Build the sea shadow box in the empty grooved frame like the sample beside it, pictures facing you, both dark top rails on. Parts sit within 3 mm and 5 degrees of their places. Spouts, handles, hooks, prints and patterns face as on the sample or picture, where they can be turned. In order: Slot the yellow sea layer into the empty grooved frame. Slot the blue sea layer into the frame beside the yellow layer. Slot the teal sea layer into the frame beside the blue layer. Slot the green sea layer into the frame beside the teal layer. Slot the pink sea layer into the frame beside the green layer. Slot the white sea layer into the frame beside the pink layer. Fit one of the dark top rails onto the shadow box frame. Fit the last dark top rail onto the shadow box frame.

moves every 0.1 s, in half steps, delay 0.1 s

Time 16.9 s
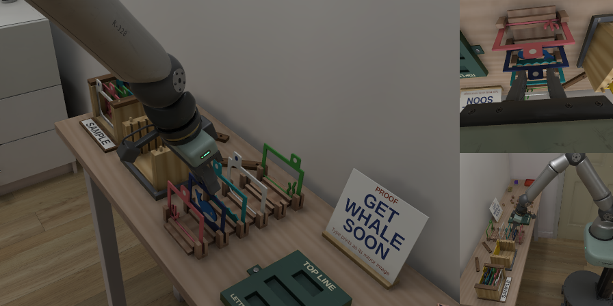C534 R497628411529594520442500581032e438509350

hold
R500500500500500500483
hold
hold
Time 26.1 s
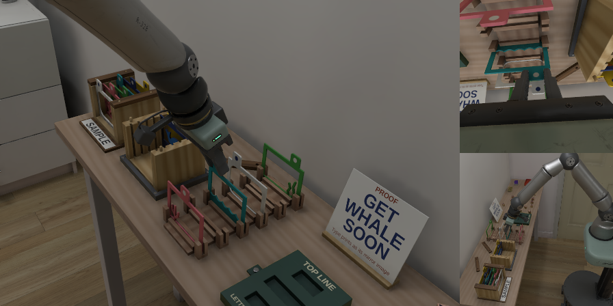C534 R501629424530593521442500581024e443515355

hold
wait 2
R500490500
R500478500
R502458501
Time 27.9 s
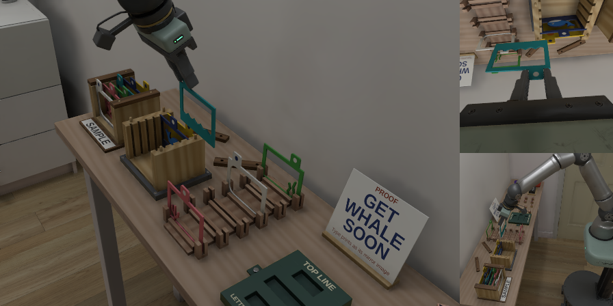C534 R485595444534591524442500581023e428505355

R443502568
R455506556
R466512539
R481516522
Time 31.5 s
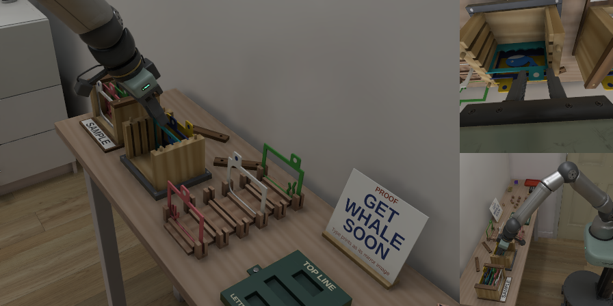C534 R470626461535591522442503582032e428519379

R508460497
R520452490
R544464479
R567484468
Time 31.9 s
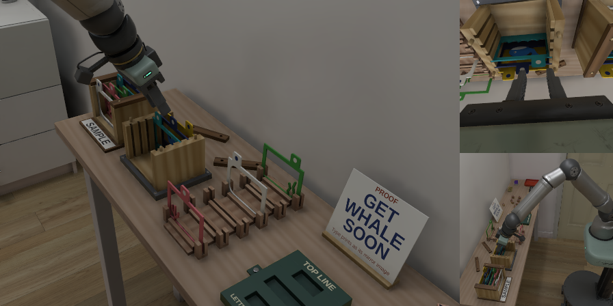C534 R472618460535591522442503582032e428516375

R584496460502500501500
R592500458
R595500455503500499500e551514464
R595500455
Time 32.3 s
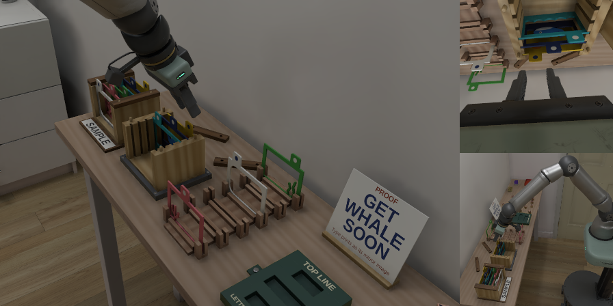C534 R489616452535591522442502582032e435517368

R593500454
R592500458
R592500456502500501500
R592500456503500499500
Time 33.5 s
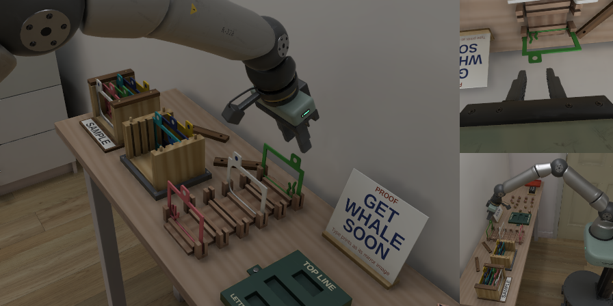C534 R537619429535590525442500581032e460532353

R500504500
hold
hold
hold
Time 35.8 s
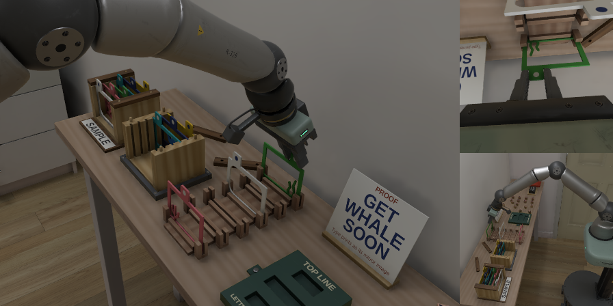C534 R537627429535590525441500581024e462536354

R502438501
R502422501501500498500
R499412502502500496500
R493406505502500496500e477464482
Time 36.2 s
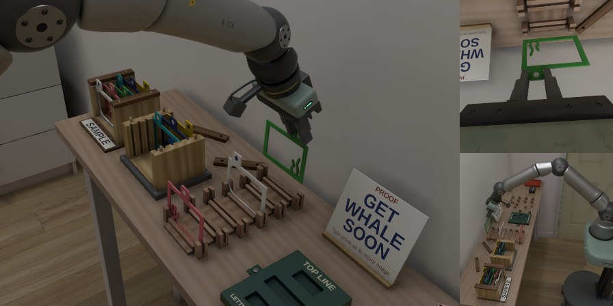C534 R537612429536590526441500581024e459530352

R481410506504500497500
R455436511
R424464519501500498500
R407484526
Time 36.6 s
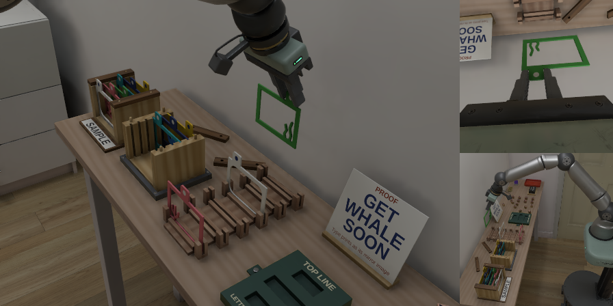C534 R530596432537589528441500581024e453521349

R401496525
R399502525
R398500526
R401500525
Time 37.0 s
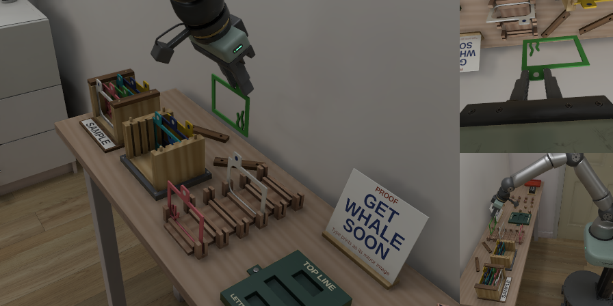C534 R508595437538588528442500581024e440511351

R401500525
R403500526
R409500523500502500500e461482508
R427506518e472490507
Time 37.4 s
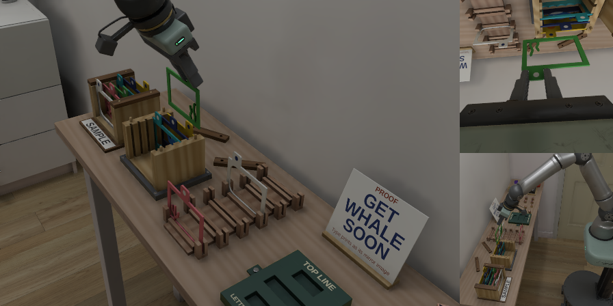C534 R486595443538588527442500581024e428504354

R447512512e480494510
R469516509
R485518504
R497514501
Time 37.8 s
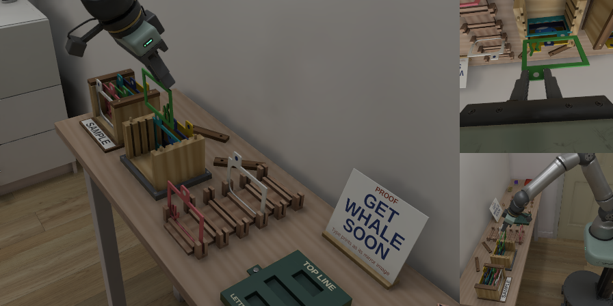C534 R476597445539588527442500582024e423503355

R500508500
hold
hold
hold
R500510500
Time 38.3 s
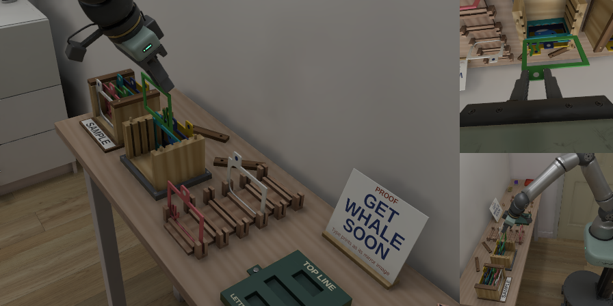C534 R476599445538588527442500582024e424503356

R502520501499498502500
R502526501
R500526500
R497524501
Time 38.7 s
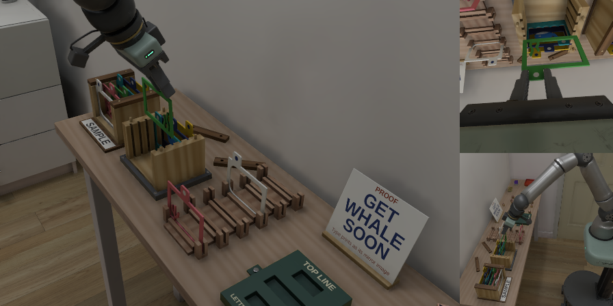C534 R476603445538589527442500581024e425504357

R500522500
R502522501
R499524502
R498528499
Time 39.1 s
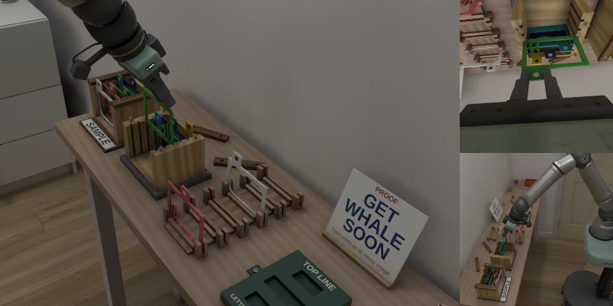C534 R476608445538589527442500581024e426506360

R501532498
R500536500
R499540502
R500544500
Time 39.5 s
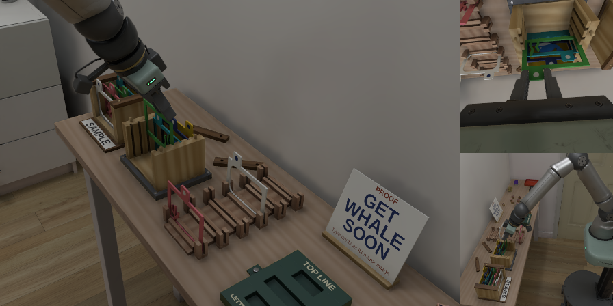C534 R476615445537589527442500581024e427508363

R500544500
R500536500
R500526500
R501516498
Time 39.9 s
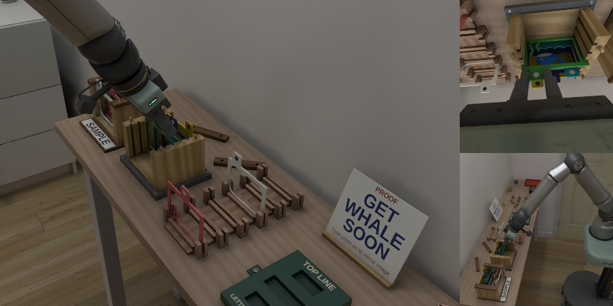C534 R476624446537589527441500581024e427511368

R500510500500500500510
R500504500500500500508
R500500500
hold
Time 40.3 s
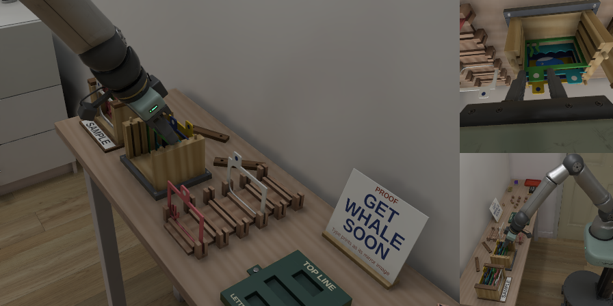C534 R476627446538589527442500581032e427512370

hold
R500500500
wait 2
R500488500
R501474498
R502458492
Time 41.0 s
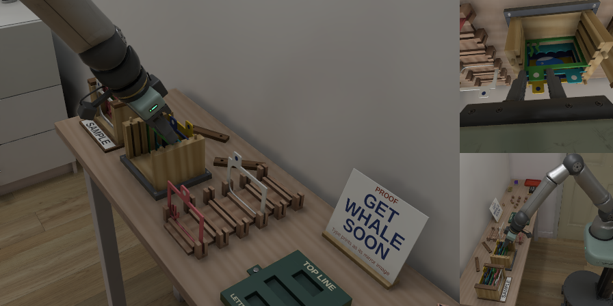C534 R476625445538589527442500581032e427512369

R505452480499500502500
R515464452496500505500
R522484422495500506500e516480439
R528498405494500508500
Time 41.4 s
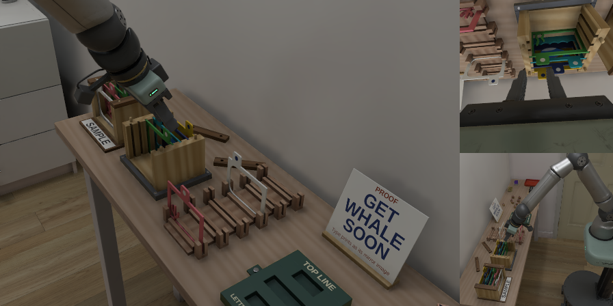C534 R478617440536590526442500581032e427507361

R529500399494500508500
R527502402494500508500
R526502406496500509500
R523504420497500507500
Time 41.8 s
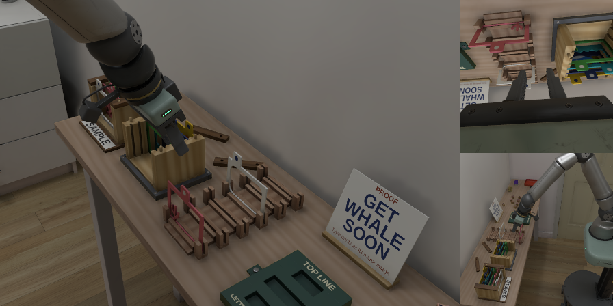C534 R484616419531592522441500581032e430503347

R519508438496500505500
R510514465
R505518485
R503514495499502502500
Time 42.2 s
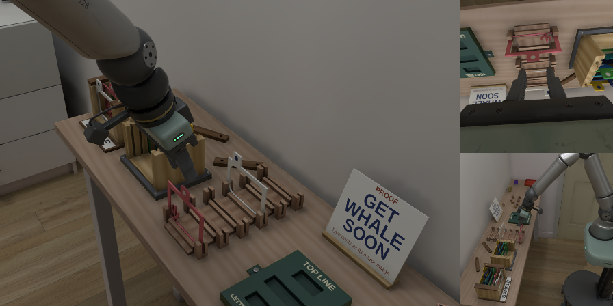C534 R488618405527594520441500581032e432502339

R501508498
R500504500500500500500
hold
hold
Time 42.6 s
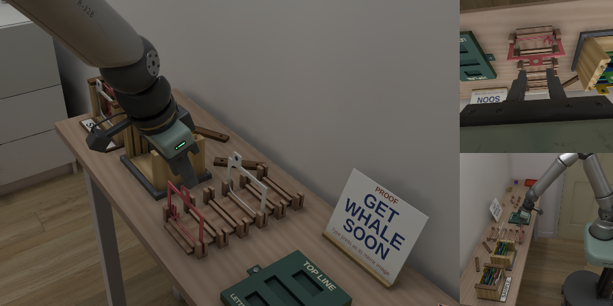C534 R488620404527594519442500581032e433503339

hold
R502508501
R502518501
R500526500
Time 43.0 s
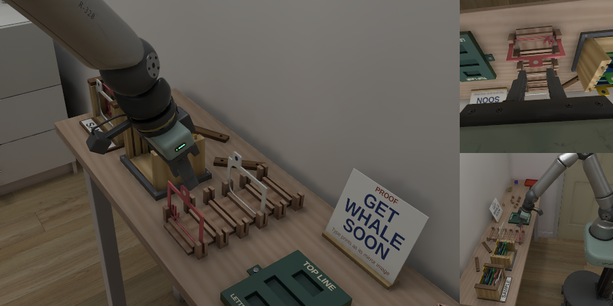C534 R488622404527594520442500581032e434503340

R498530499
R500528500
R500520500
R500512500
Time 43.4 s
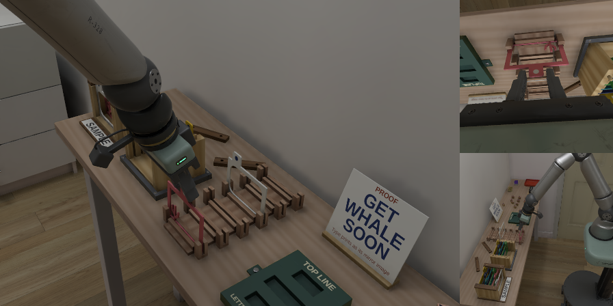C534 R488627404527594519442500581032e436505343

R499506497
hold
R500500500
R500500500498500499483
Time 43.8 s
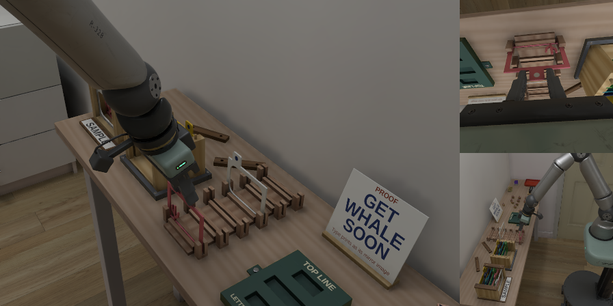C534 R488629404527594519442500581032e436506344

R500500500
R500500500500500500500
hold
hold
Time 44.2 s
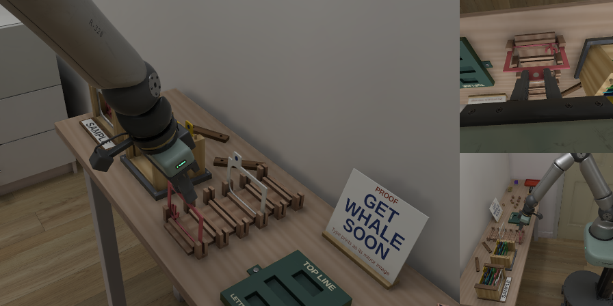C534 R488629404527594519442501581024e436506344

hold
R500490500
R502478501e498494481
R501458503e493488472
R504442502
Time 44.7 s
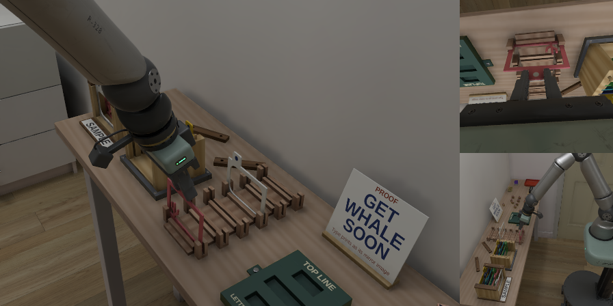C534 R488626404527594519442500581024e436505343

R504424502501500498500
R501416503504500497500
R498410508504500495500
R494412517504500495500
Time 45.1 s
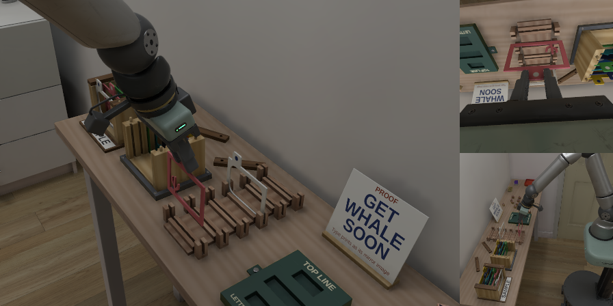C534 R488611405528594520442500581024e429500335

R482432542
R470460566501500498500
R463482585
R458496591
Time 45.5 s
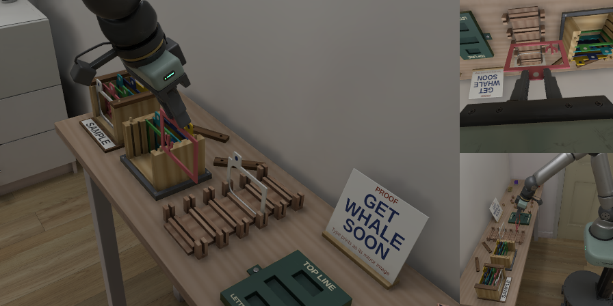C534 R485596413531593522442500581024e422496336

R457500593e515518547
R457502593e516520550
R460500587e512520553
R463502582e509520551
